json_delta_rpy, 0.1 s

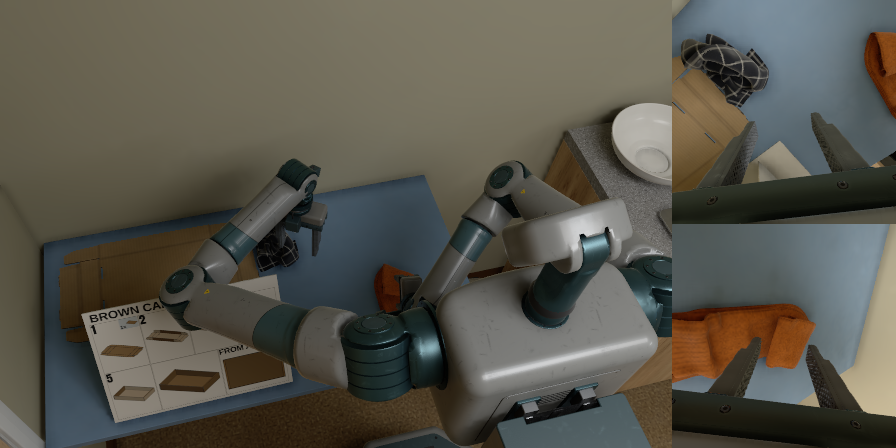R 452 24 62, 64 -9 -76, 75 -10 65, 62. L 572 263 177, 0 0 -100, -50 -87 0, 74. Base. Camera -306 437 1550, 55 -17 -82, -24 -97 4

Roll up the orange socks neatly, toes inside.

{"right": {"position": {"x": 2.1, "y": -0.9, "z": 2.9}, "rotation": {"roll": 0.4, "pitch": 2.7, "yaw": -0.6}}}
